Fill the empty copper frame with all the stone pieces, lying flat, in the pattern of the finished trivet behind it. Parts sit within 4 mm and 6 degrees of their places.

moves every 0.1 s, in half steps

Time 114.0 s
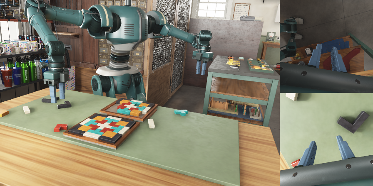C517 R414584486500600500526500597050e378491539 L592568584500600500565500424024e603525657

R386502469500494500500
R388504470500494502500
R388506470500494502500
R388508470500494500500
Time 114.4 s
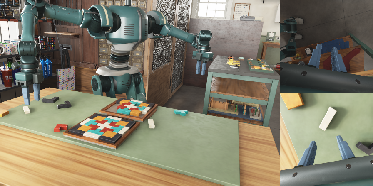C517 R390585480500600500522500597050e376489542 L591568584500600500565500424024e603525657

R388508470500494500500
R388508470498494502500
R391510472498494502500
R409516475
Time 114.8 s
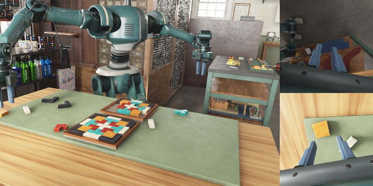C517 R369587475500600500519500598050e377493539 L591568584500600500565500424024e603525657

R434520482500496502500
R465514490
hold
hold
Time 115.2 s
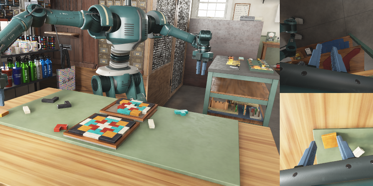C517 R360589472500600500517500599050e380497535 L591568584500600500565500424024e603525657

hold
R501500508500502500500
R501500514
R502500513
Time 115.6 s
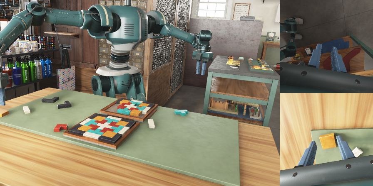C517 R360589474500600500518500598050e379496536 L591568584500600500565500424024e603525657

hold
R500500500
hold
R500502500
R500512498
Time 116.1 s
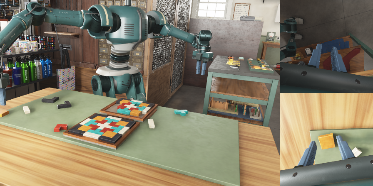C517 R360590474500600500518500598050e379496537 L591568584500600500565500424024e603525657

R498524498
R498526498
R500522500500500500486
R500512500
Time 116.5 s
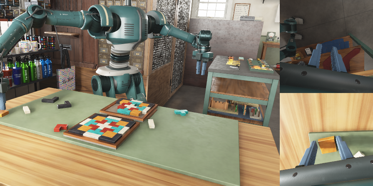C517 R360594474500600500518500598046e380498534 L591568584500600500565500424024e603525657

hold
hold
R500498500
R500486500500500500496
R504470501
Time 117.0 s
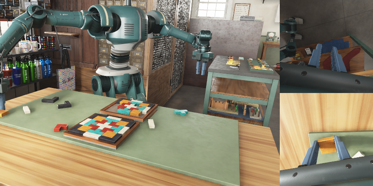C517 R360595474500600500518500598039e380498535 L591568584500600500565500424024e603525657

R526460505500502500500
R551460511
R582464519500504500500e482464533
R608466523500506500500e484468532
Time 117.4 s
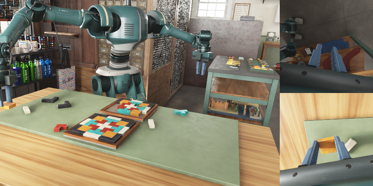C517 R370586476499600500520501598039e377491540 L591568584500600500565500424024e603525657

R619474526500506498500
R619486528502506498500
R621494528502506498500
R621496526500506498500
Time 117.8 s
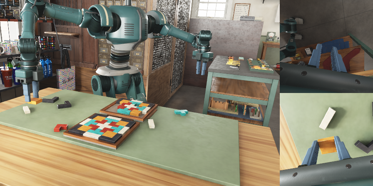C517 R396582482499600500524500597039e376487542 L591568584500600500565500424024e603525657

R619496528500506498500
R619498528502506498500
R617500527502506498500
R619502526500506500500
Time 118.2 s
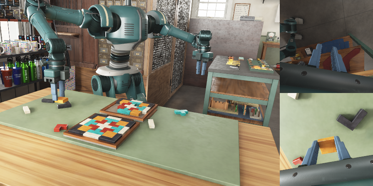C517 R418581486500600500527500596039e378491538 L591568584500600500565500424024e603525657

R617504525500506500500
R617506527500506498500
R617508527500506498500
R617508527500506500500
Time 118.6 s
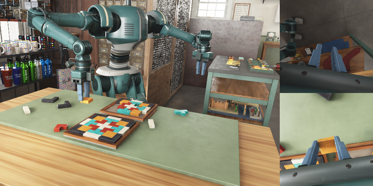C517 R447583492500600500532500595039e385503528 L591568584500600500565500424024e603525657

R617510525502506500500
R613512525502506498500e572564452
R592520521500504498500
R569526514498504500500
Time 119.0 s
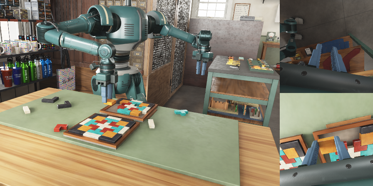C517 R470585497500600500535500594039e399516518 L592568584500600500565500424024e603525657

R535520508500502500500
R511508504
hold
hold
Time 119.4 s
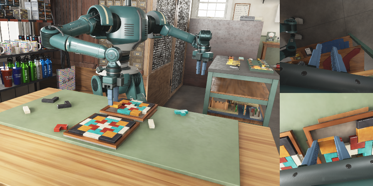C517 R475588498500600500536500593039e403520517 L591568584500600500565500424024e603525657

R496504501500502500500
R495512503
R498520502
R502524500
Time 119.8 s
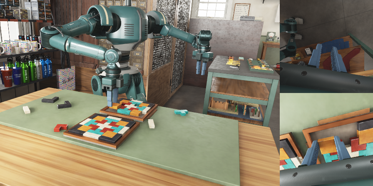C517 R474590499500600500537500593039e403520517 L591568584500600500565500424024e603525657

R502520500
R502512500500500500510
R500504500500500500505
R500502500
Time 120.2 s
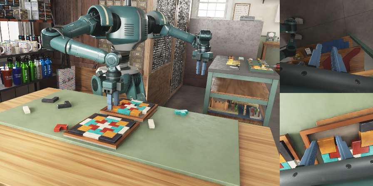C517 R475593499500600500537500593045e404521517 L591568584500600500565500424024e603525657

hold
R500498500
R500486500
R496472499500502500486
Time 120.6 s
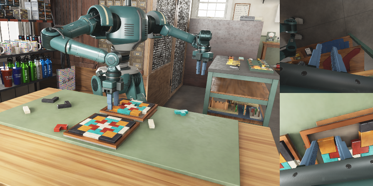C517 R475592499500600500537500593044e403521517 L591568584500600500565500424024e603525657

R474468495500504500500
R448472493500510500500
R415480487500516500500
R391486482500520500500
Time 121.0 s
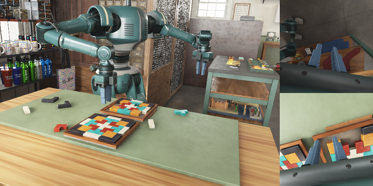C517 R464587497500600500544500590030e395514521 L591568584500600500565500424024e603525657

R380490480500522500500
R378492480500522500500
R378494480500522500500
R380496480500522500500
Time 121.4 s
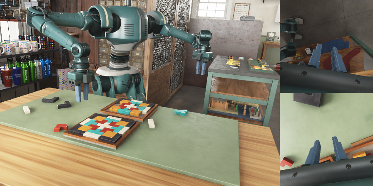C517 R441585494500600500556500583030e382498532 L591568584500600500565500424024e603525657

R378500480500524502500
R378502480500524502500
R378504478500522500500
R378506480500522500500e487476528
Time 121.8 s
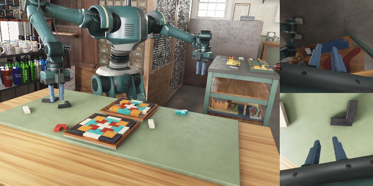C517 R415585490500600500570500572030e377487540 L591568584500600500565500424024e603525657

R380508480500522500500e488490522
R382510481498522500500
R403518485500518502500
R429522487500514502500
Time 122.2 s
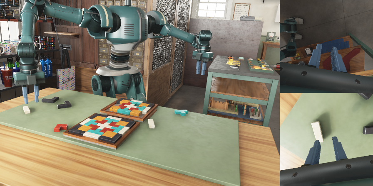C517 R387588486500600500581500558030e376486544 L591568584500600500565500424024e603525657

R467516494
R490506498
hold
hold
hold
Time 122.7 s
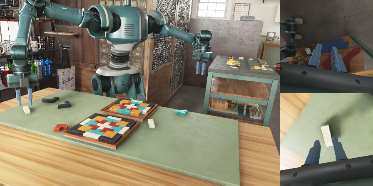C517 R383590485500600500583500556030e376487543 L591568584500600500565500424024e603525657

hold
R501512506500502500500
R500524510
R501526508
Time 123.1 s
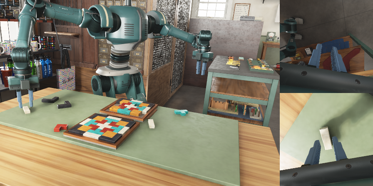C517 R383593486500600500583500555030e376487542 L591568584500600500565500424024e603525657

R500522502500500500486
R500512500
hold
hold
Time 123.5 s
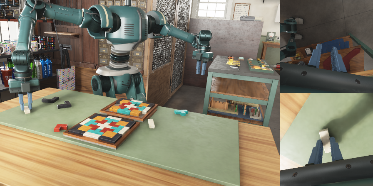C517 R383595486500600500583500555019e376489541 L591568584500600500565500424024e603525657

R500498500
R500484500
R504468501500502500496
R525462507500508500500
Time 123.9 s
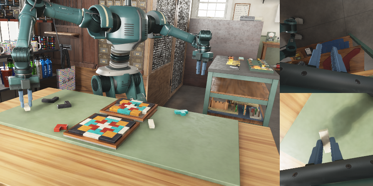C517 R384592486500600500584500555019e376487542 L591568584500600500565500424024e603525657

R552462516500516500500
R587464524500524498500
R612466532500532498500e501484506
R622476536502536500500e503500494
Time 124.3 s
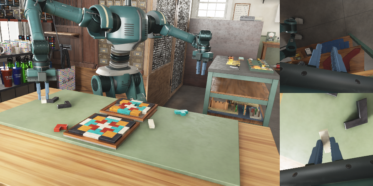C517 R403583492499600499593501537019e376482545 L591568584500600500565500424024e603525657

R623488537502538498500e505512485
R623496537502538498500e509528473
R623498537500538498500
R623500537500538498500
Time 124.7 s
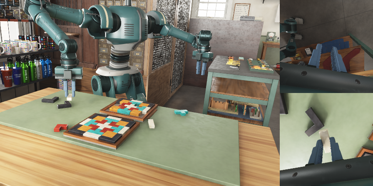C517 R427582498500600500599500514019e378487539 L591568584500600500565500424024e603525657

R622502536502538498500
R622506536502538500500
R622508534500538500500
R624510535500538498500
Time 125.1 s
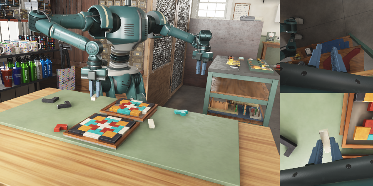C517 R456583507500600500599500484019e385504528 L591568584500600500565500424024e603525657

R618512535502538498500
R594520529502530500500
R571526521500522500500e560556472
R537520511
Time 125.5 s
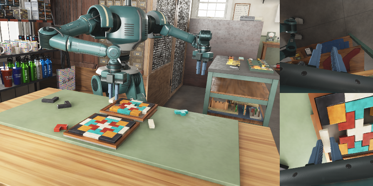C517 R475588512500600500594500465019e400521519 L592568584500600500565500424024e603525657

R511508504500504498500
hold
hold
R500504498500500500500
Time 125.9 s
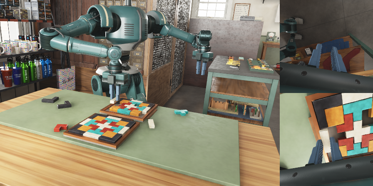C517 R475588512500600500593500464019e401522519 L591568584500600500565500424024e603525657

R503512496500502500500
R502520498
R500524502
R498520502
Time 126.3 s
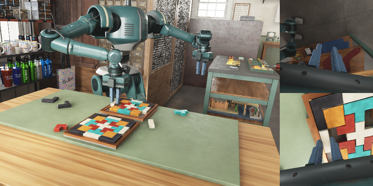C517 R476592512500600500593500463019e402523519 L591568584500600500565500424024e603525657

R498512500500500500510
R500506500500500500505
R500500500
R500486500
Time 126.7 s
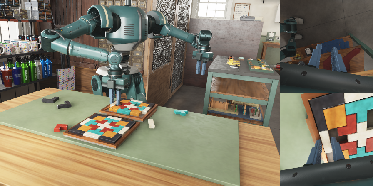C517 R475593512500600500593500463024e402524519 L591568584500600500565500424024e603525657

R496472499500498500540
R480468500500486500540
R457470500500470500540
R430480504500450500534
